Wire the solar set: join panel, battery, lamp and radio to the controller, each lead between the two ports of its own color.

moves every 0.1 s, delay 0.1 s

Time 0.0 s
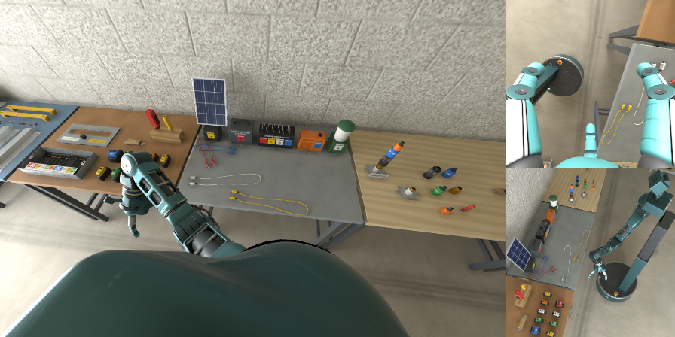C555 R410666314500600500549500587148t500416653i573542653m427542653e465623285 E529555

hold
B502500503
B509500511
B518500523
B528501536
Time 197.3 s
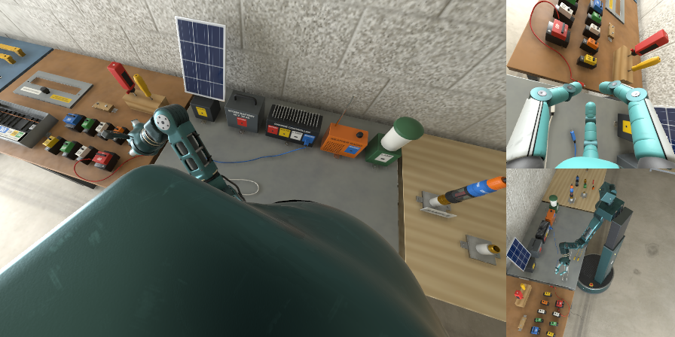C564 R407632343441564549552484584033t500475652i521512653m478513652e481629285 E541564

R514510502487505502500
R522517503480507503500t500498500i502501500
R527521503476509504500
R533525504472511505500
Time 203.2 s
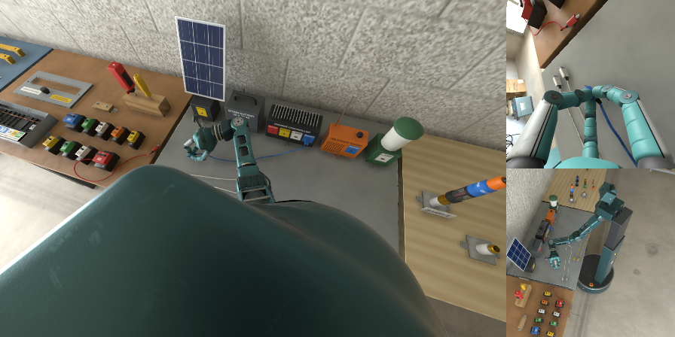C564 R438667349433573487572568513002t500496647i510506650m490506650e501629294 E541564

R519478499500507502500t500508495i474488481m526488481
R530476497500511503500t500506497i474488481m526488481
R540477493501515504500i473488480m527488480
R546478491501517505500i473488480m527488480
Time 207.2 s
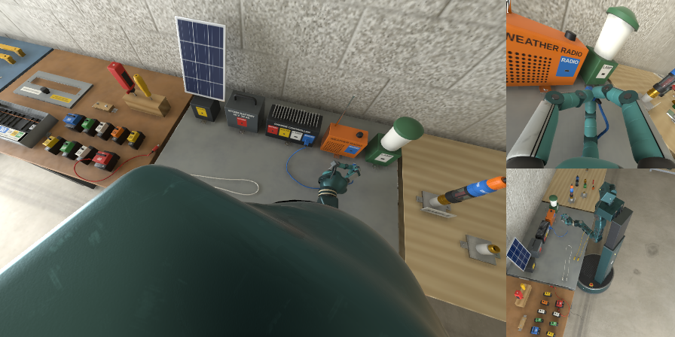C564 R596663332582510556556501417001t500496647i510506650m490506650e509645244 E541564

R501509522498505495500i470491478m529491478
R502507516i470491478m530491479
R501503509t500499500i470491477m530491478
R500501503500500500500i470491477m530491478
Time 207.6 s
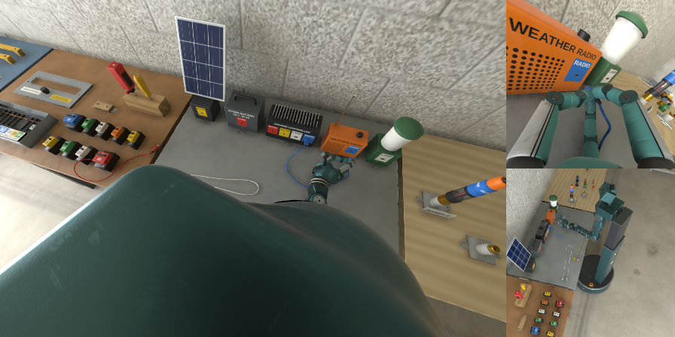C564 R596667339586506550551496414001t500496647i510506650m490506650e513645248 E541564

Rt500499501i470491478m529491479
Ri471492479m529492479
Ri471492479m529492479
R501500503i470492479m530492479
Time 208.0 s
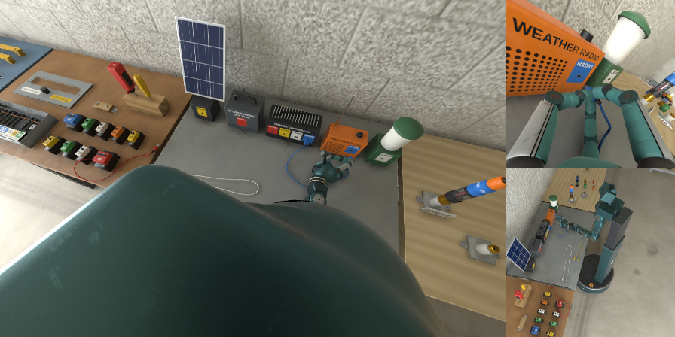C564 R596667340586506550550495414001t500496647i510506650m490506650e513645248 E541564

R502500507i470492478m530492479
R502500510i470492479m530492479
R502500510i470492479m530492479
R502500510t500499501i470492479m530492479
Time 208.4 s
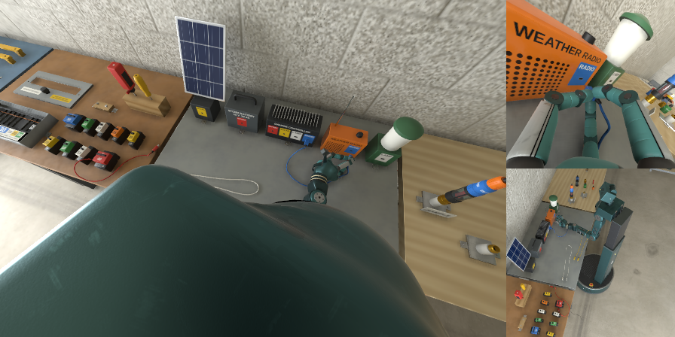C564 R597667343586506550550495414001t500496647i510506650m490506650e515645250 E541564

R502500508i470492478m530492478
R502501506i470492478m530492478
R502500505i470492478m530492478
R501500504i470492478m530492478
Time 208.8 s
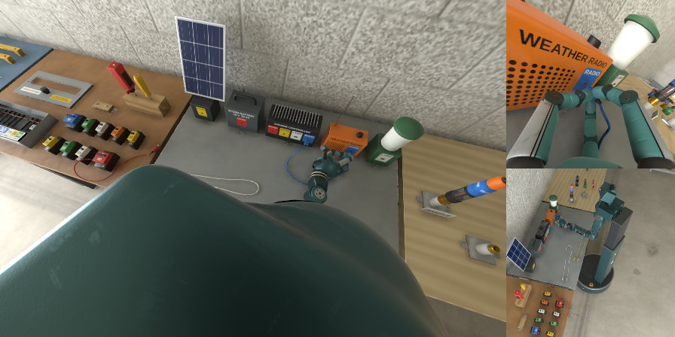C564 R598667346586506550550495414002t500496647i510506650m490506650e517644253 E541564

R501500503i470492478m530492479
R502500503t500499501i470492478m530492479
R502500502i470492478m530492479
R503500501i470492478m530492478
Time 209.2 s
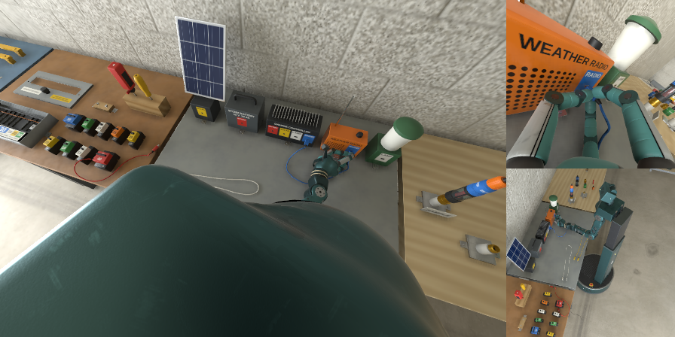C564 R598667347586506550550495414002t500495648i510506650m490506650e517644254 E541564

R504500501i470492478m530492478
R504500501t500499501i470492479m530492479
R504500501i470492479m530492479
R505500502i470492479m530492479
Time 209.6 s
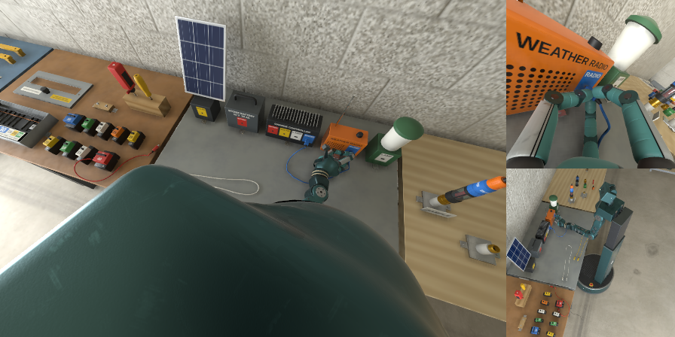C564 R599666347586506550551495414002t500495648i510506650m490506650e518644254 E541564

R505500502i470492478m530492478
Ri470492478m530492478
Ri470492478m530492478
Ri470492478m530492478
Ri470492478m530492478
Rt500504498i464488470m536488470
R503500502500497500500t500507496i462486465m538486465
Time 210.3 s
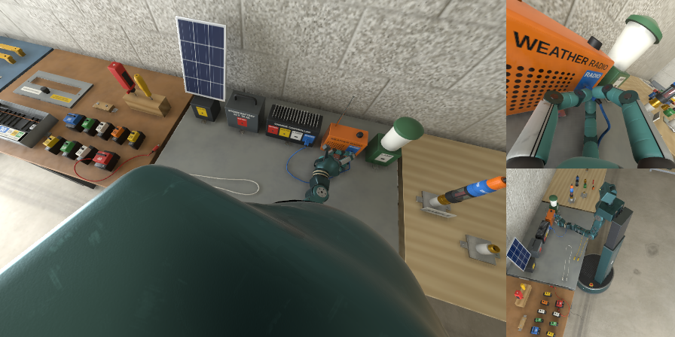C564 R599667347586506551551495414002t500494648i510506650m490506650e518644254 E541564

R503501502500494500500t500508496i461486465m539486465
R502502502499493498500i463488468m536488469
R501502503499494497500i463488468m536488469
R502501505500496502500t500519486i468481472m532481472
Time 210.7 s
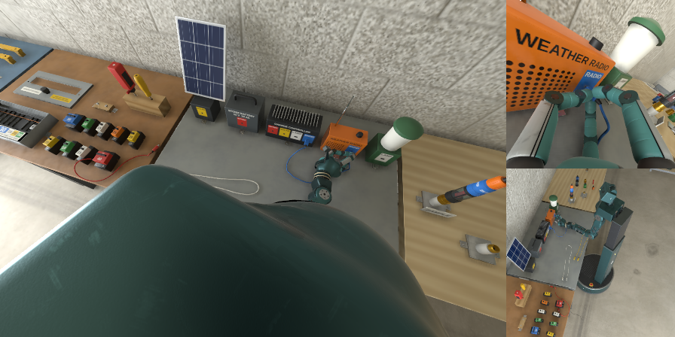C564 R599667347582505557557494418001t500496648i510506650m490506650e519644254 E541564

R502500505502498507500
R502501505500500502500
R503502505498500495500t500516488
hold
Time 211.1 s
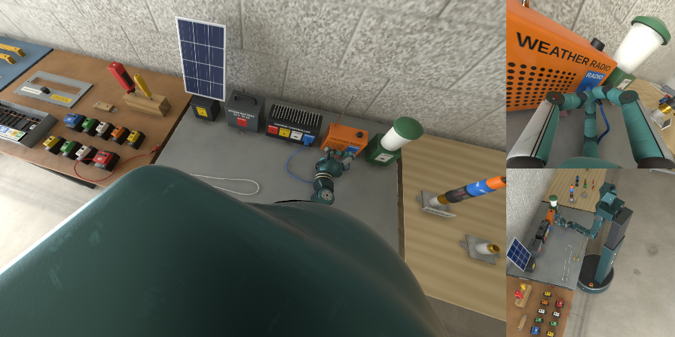C564 R599667348581506558558496419000t500499646i510506650m490506650e519644254 E541564

R503501505500500501500t500515489
hold
hold
hold
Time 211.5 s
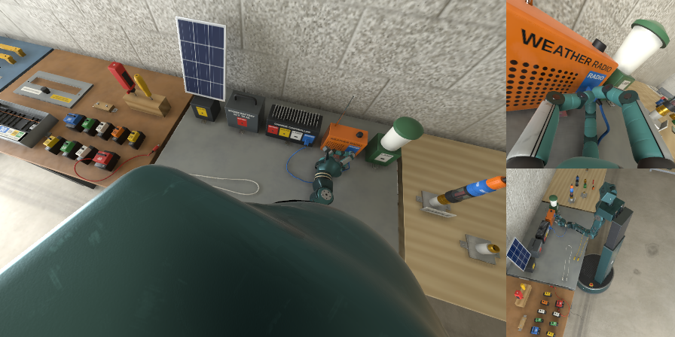C564 R599667348581506558558495419000t500499645i510506650m490506650e519644255 E541564

R503501504t500520484i462478462m538478462
R503501505t500522482i460477459m539477459
R503501506
R504501506i460477458
R504501506
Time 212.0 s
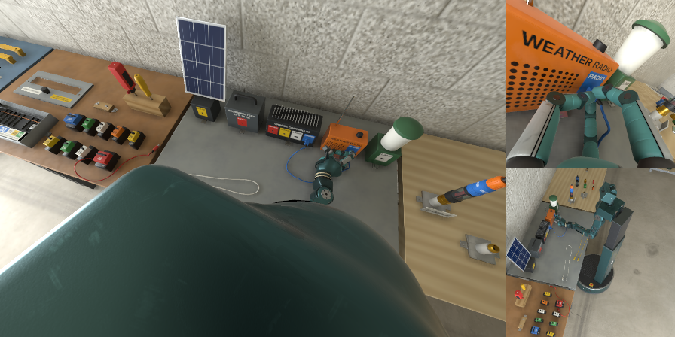C564 R599667349581506558558495419000t500500645i510506650m490506650e520644255 E541564

R505501506t500520483m540477458
hold
R505501506
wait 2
R503501504
R502501502
R501501500
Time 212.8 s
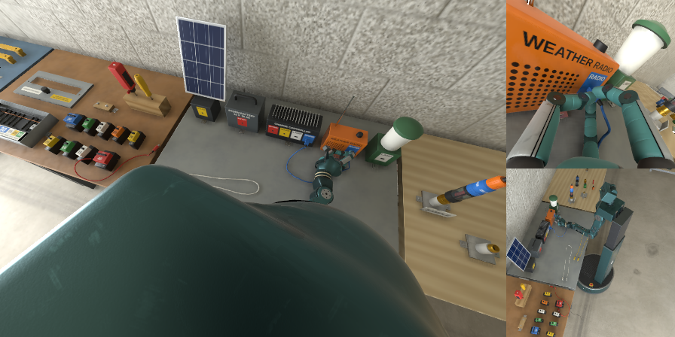C564 R599667349581506558558495419000t500501644i510506650m490506650e519644255 E541564

R500500499t500519485i459477457m540478458
R500500498
hold
hold
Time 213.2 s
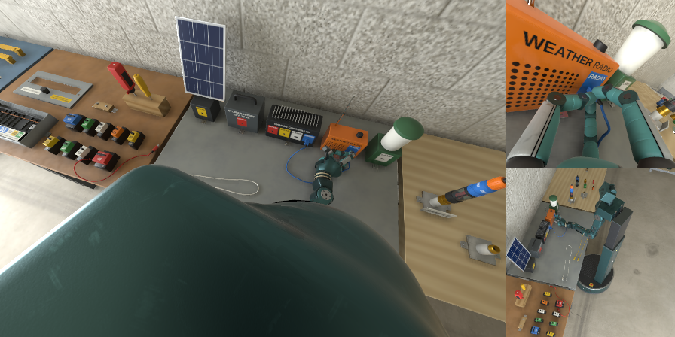C564 R599667348581506558559495419000t500501644i510506650m490506650e519644253 E541564

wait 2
Rt500510493i475486482m524487482
Rt500500499i499500500m501500500
Rt500499500i501500500m499500500
Rt500498500m499500499
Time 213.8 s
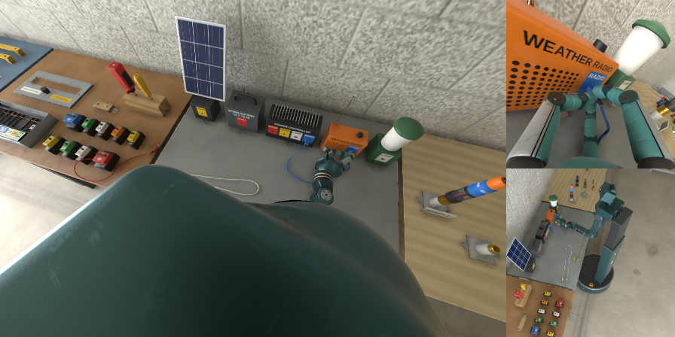C564 R599667347581506558559495419001t500500644i512507651m488507651e519644254 E541564

Rt500498500i501500499m499500499
Rt500497500i501501499m499501499
Rt500488504i505503500m495503500
Rt500485506i507504501m493504501
Rt500487506i504503502m495503502
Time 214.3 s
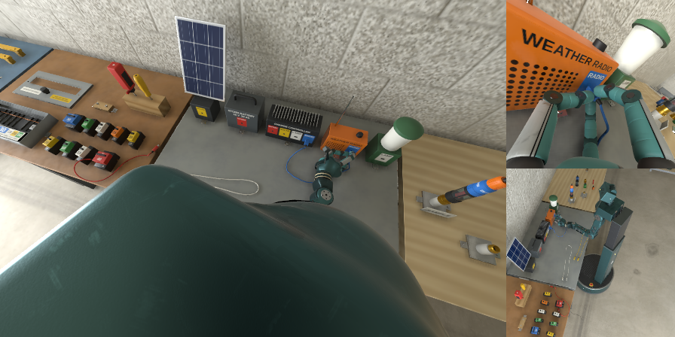C564 R599667347581506558558495419012t500492647i515509651m485509650e519644254 E541564

Rt500492504
Rt500495502m498501502
Rt500496502
R500500500t500495502
R500499500t500495502
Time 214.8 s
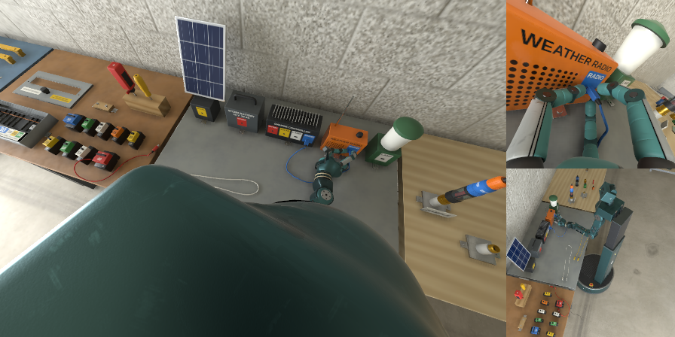C564 R599667347581506558558495419023t500482651i518510652m481511653e519644254 E541564

R499498499t500494502
R499497498
R497496496499499500500t500489502i505503500m496502500
R494495492497500501500t500484501i508505500m493504499
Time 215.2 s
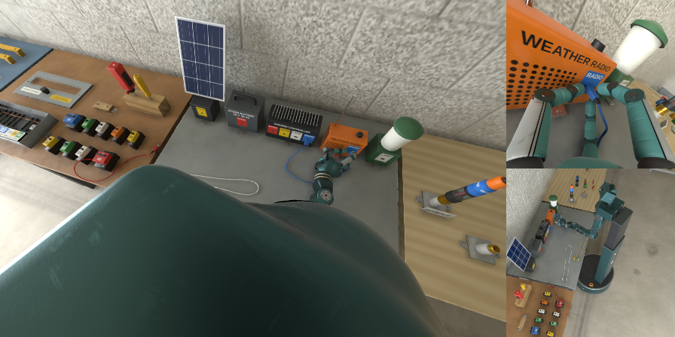C564 R598666346581506558559495419028t500477653i519511652m480511653e517644252 E541564

R488492489495500502500t500485500
R483489489494500502500t500493500m496502500
R481488491494500502500t500503499
R483488495495500502500t500506500
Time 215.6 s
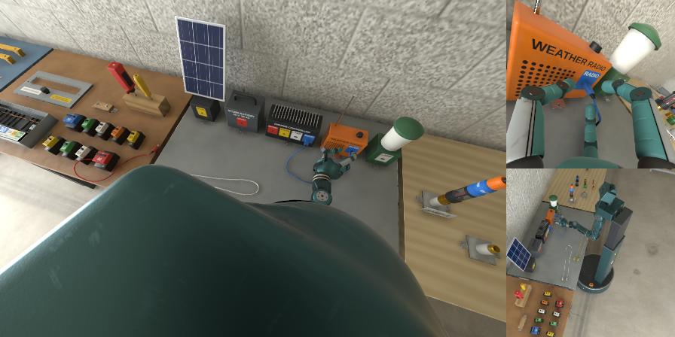C564 R593663342581512558559490420047t500464653i526515652m474515652e512645246 E541564

R488491498497500501500
hold
hold
hold
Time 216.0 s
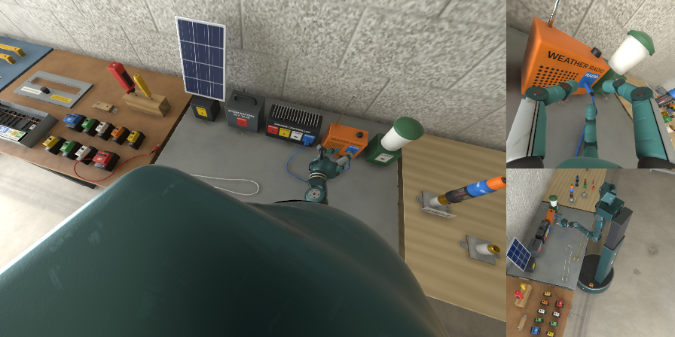C564 R589660341580515557559488420044t500469653i526515653m474515653e510645244 E541564

R491499503503497502500t500504499i496498499m504498499
R479496506507492505500t500514495i484491493m516491493
R468491509513488510500t500504499i496498499m505497499
R462486511517487515500t500512496i486492494m514492494
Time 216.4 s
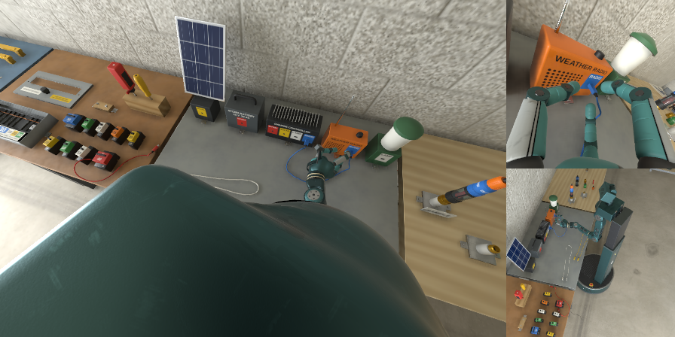C564 R583659343575515564565496424024t500478650i517510649m483510649e508645242 E541564

R457483513519485523500t500494502i507504503m493504503
R454482514518483529500
R453483515515482532500t500492503
R451486516511481533500i504502502
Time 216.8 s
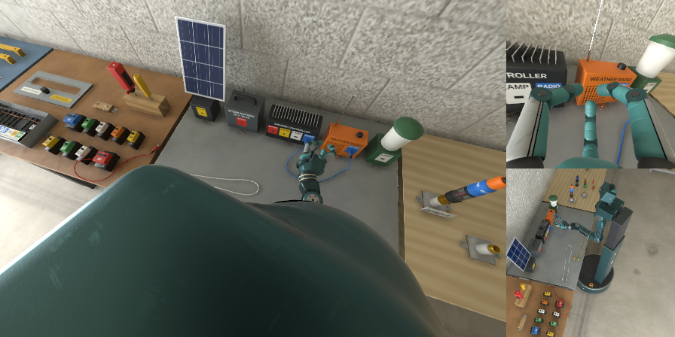C564 R565652349554519582573538443033t500474652i521512651m479512651e506645240 E541564

R449490516507479533500m498501501
R447494514503478532500
R446499512499477529500
R445503510497476525500
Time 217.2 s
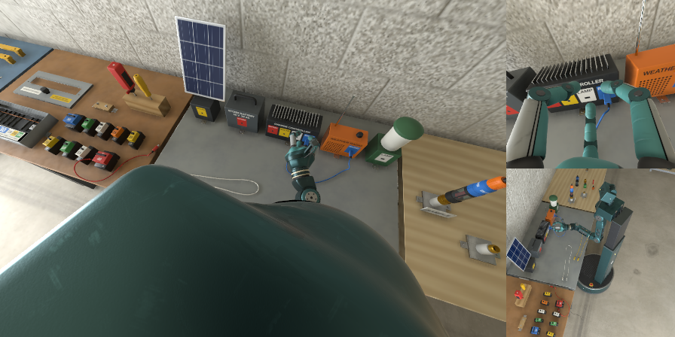C564 R543649355516529594560573467038t500473653i524514653m476514653e507645241 E541564

R446507508497476520500
R445511507498477515500
R446514505499478510500
R446516504500479507500
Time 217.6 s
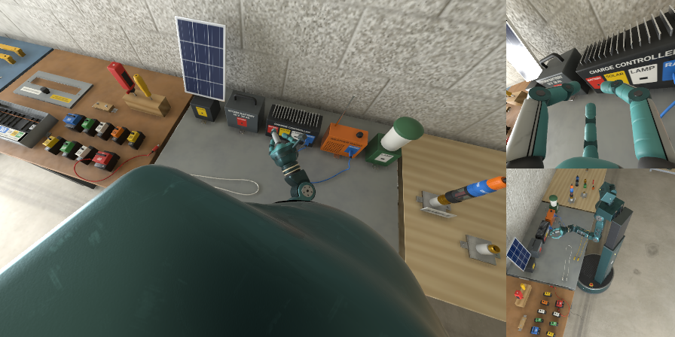C564 R519652358477532592547586482038t500473653i524514653m476514653e510645245 E541564

R446517502501480504500
R445517500501481501500
R444515497500482499500
R444512494498482498500
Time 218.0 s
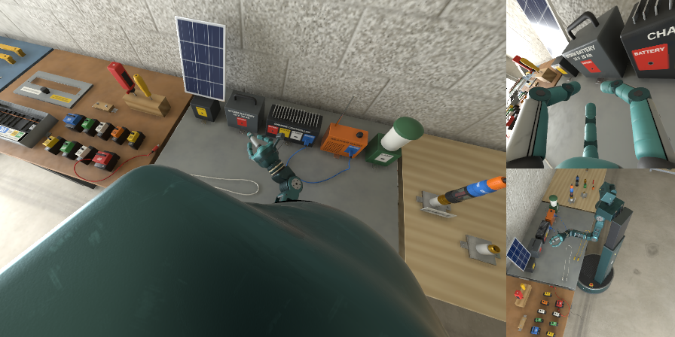C564 R496659359451530582546589495038t500473653i524514653m476514653e511645249 E541564

R444510491495483497500
R445508488492483496500
R445505485490483495500
R446503483488484494500
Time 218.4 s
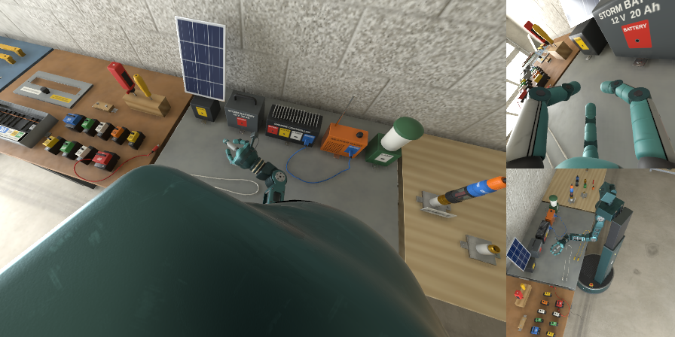C564 R472663354435538566551586500038t500473653i524514653m476514653e510645252 E541564

R447500480487485494500
R447498478487486494500
R448496476486487494500
R449494475486487494500
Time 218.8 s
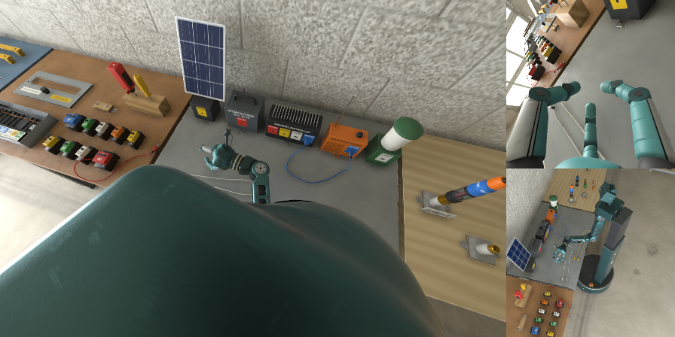C564 R450664345428554543559581496038t500473653i524514653m476514653e508645255 E541564

R451493474487488495500
R454494475489489496500
R460495477490490497500
R467498480492491498500
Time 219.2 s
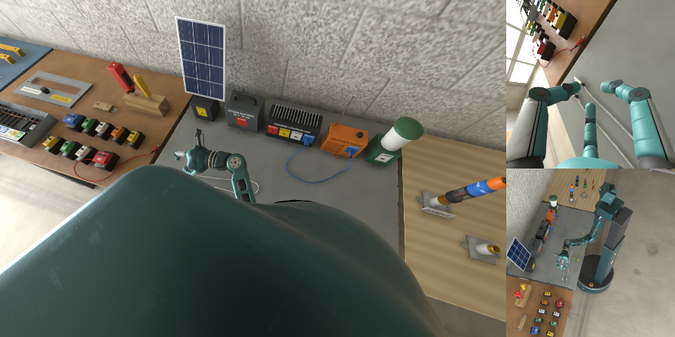C564 R428662333427566518566575492038t500473653i524514653m476514653e504644259 E541564

R474499484494492499500
R482500488496494499500
R490500494498496499500
hold
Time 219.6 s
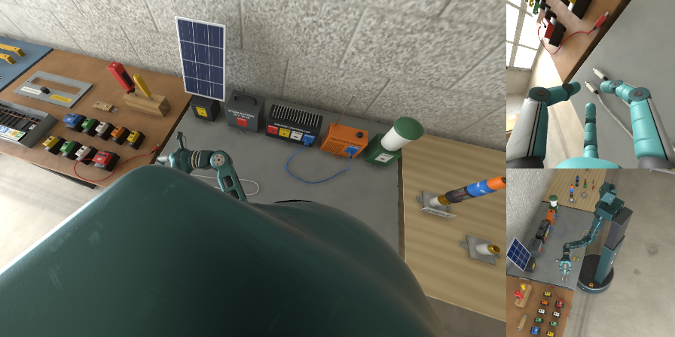C564 R420662327427568507568573494038t500473653i524514653m476514653e501643262 E541564

R500500500
hold
R500500501t500503500i497498500m503498500
R497502504t500505500i495497500m505497500
R493504508t500505500
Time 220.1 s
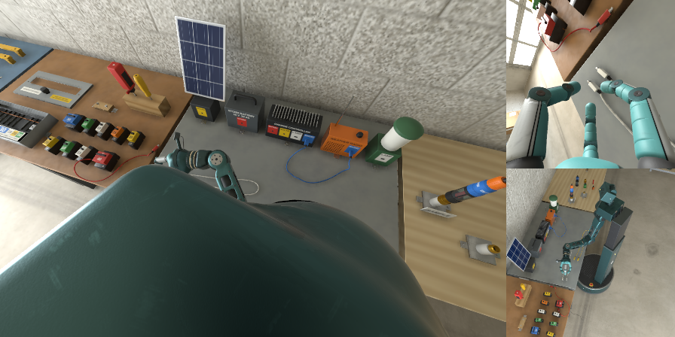C564 R420662328427568507568573494034t500474653i522513653m478513653e501643263 E541564

R490508511t500504499i495497498m505497498
R488512512t500501500i499499500m501499500
R488515512
R490518510
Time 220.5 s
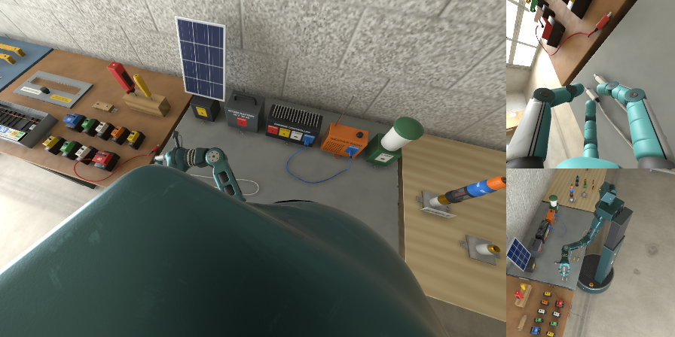C564 R415666332427568507568573494025t500479652i518510652m482510652e498641268 E541564

R493518506
R496517503
R498513501
R499510500
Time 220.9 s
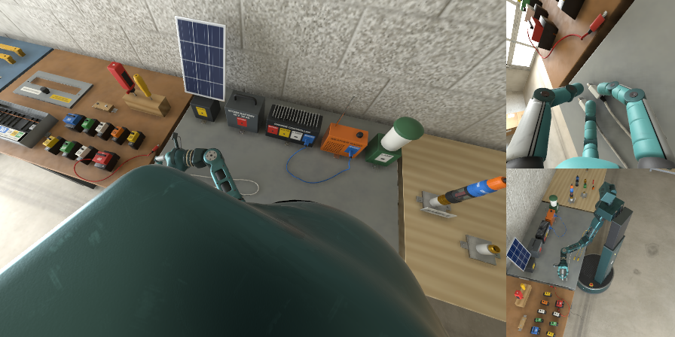C564 R413673334427568507568573494026t500478653i519511653m481511653e496640271 E541564

R500506500
hold
hold
Rt500503500i498499500m502499500
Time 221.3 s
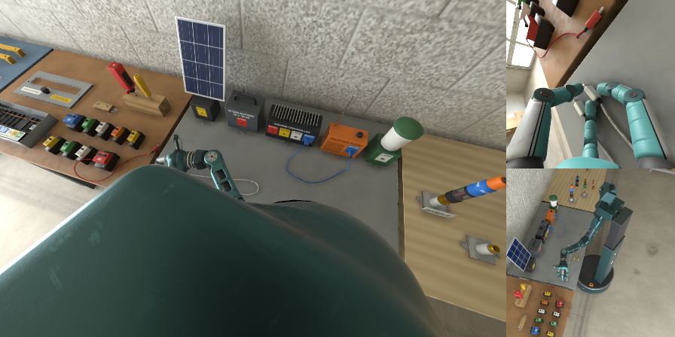C564 R412674335427568507568573494025t500478653i518510652m482510652e496640271 E541564

Rt500505500i496498500m504498500
R500502500t500505500i496498500m504498500
Rt500505500i496498500m504498500
Rt500504498i496497498m504498498
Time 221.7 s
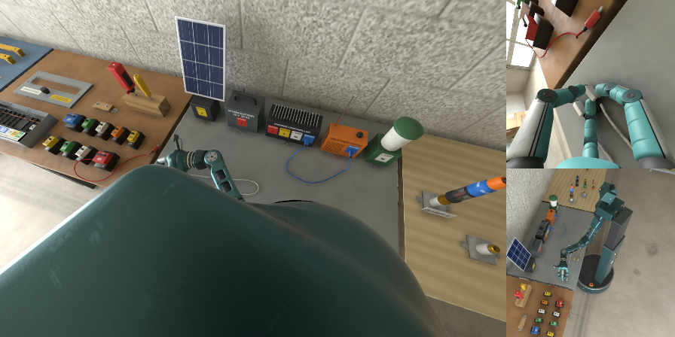C564 R413675335427568507568573494016t500483653i514508652m486508652e496640271 E541564

Rt500509496i489494495m510494495
Rt500513494i484491491m516491491
R500500500t500511495i484491491m516491491
R500501500i484491490
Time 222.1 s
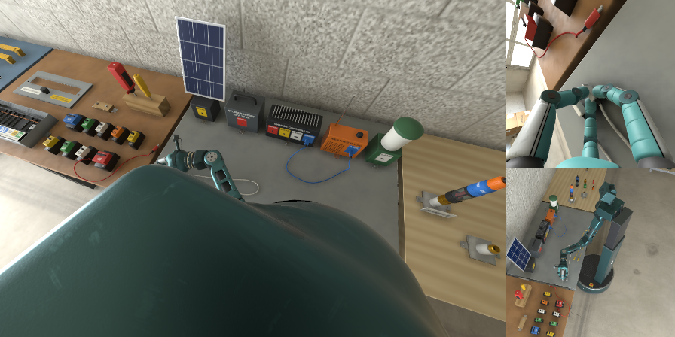C564 R413675335427568507568573494007t500490650i511506651m489506651e496640271 E541564

Rt500507496i485492491
Rt500506497i487493493m513493493
Rt500507496i486492491m514492491
Rt500508496i485492490m515492490
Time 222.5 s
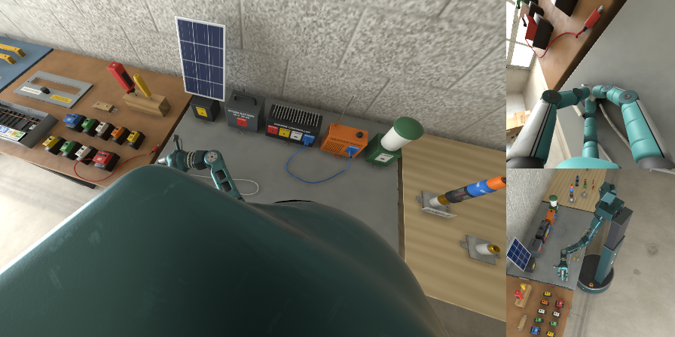C564 R412675335427568507568573494007t500490650i511506651m489506651e496640271 E541564

Ri484492490m516492490
R500499500i484492490
R500496500
R500493500
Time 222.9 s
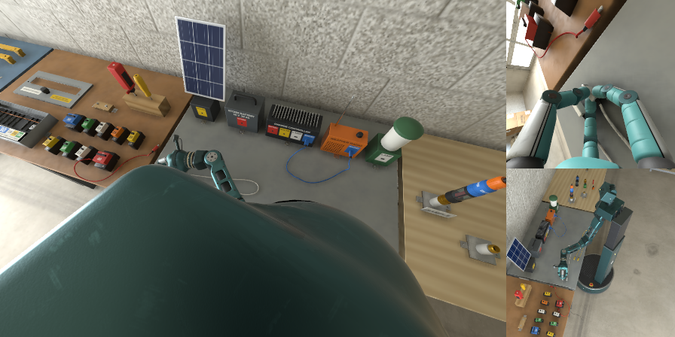C564 R413675335427568507568573494006t500490650i510506651m489506651e496640271 E541564

R500489500i484492490m516492490
R500486499i484492490m516492490
R500485500i484492490m516492490
R500490500i483492490m516492490
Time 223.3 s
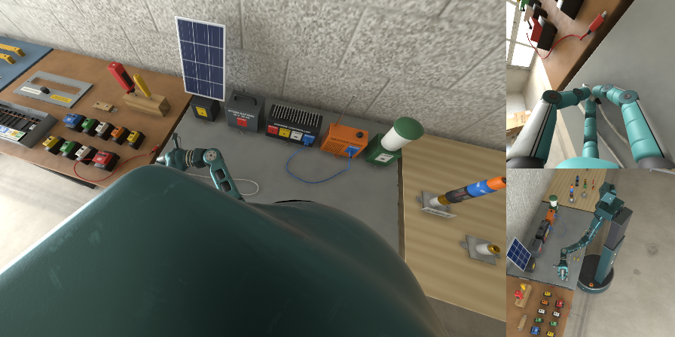C564 R413670334427568507568573494006t500491650i510506651m489506651e496640270 E541564

Rt500506497i483492490m516492490
Ri483492490m517492490
Ri483493490m517493490
R502499501t500509495i480491487m520491487
R507493505500501501500t500514492i474487481m526487481
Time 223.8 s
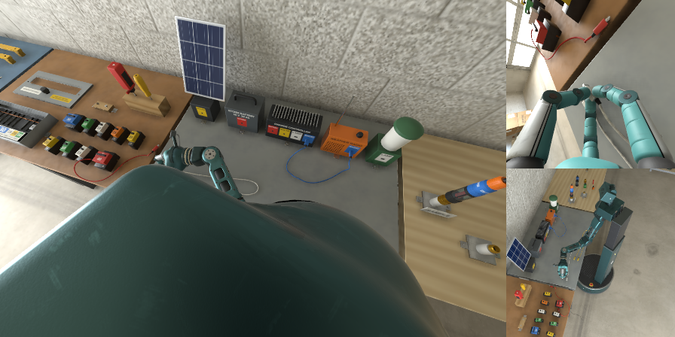C564 R413669335427568507568573494006t500491650i510506651m489506651e496640270 E541564

R515487510500503501500t500515491i473487480m527487480
R528485512500506502500i473487480m527487480
R540486511501508503500t500513492i473487479m527487480
R551488510501511503500i473487479m527487479
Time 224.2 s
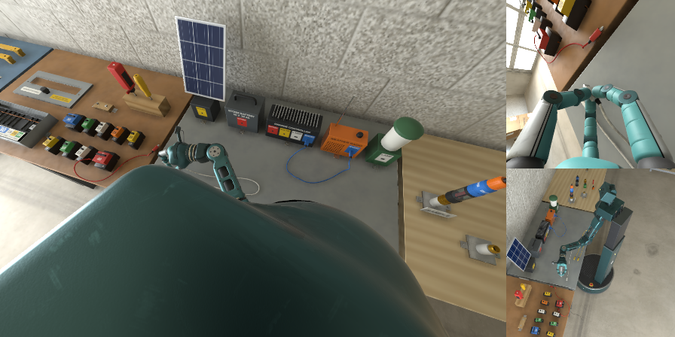C564 R421664338427567511566574490004t500492649i510506651m490506651e501641268 E541564

R556489508501512503500i473487479m527487479
R559491506501513504500i472487480m527487480
R559493504501514504500i472488480m527488480
R560494502501514503500t500512493i472488479m528488480
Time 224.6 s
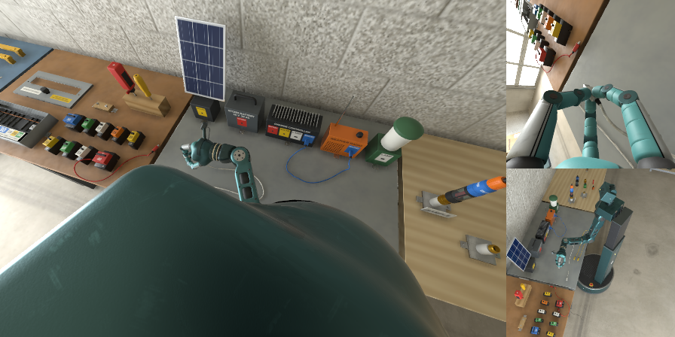C564 R444659342426563525559578480004t500492649i510506651m490506651e508644258 E541564

R560494501502514503500i472488479m528488479
R560495500502513503500i472488479m528488479
R559495498501513502500i472488479m528488479
R559495497501514502500i472488479m528488479
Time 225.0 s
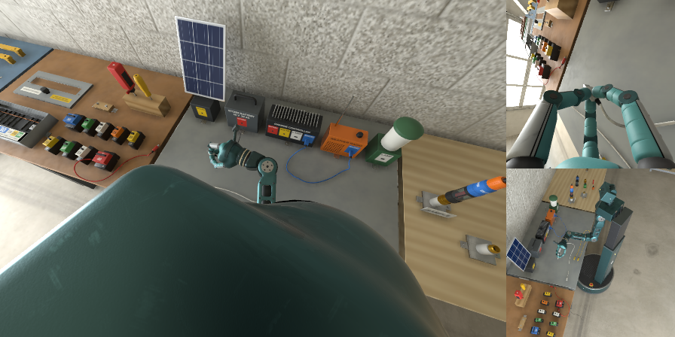C564 R468657343430559540551581471004t500492649i510506651m490506651e510645248 E541564

R560495495501514502500i472488479m528488479
R560496494501514501500i472488479m528488479
R559496493501513500500i471488478m528488479
R559496491501513500500i471488479m529488479
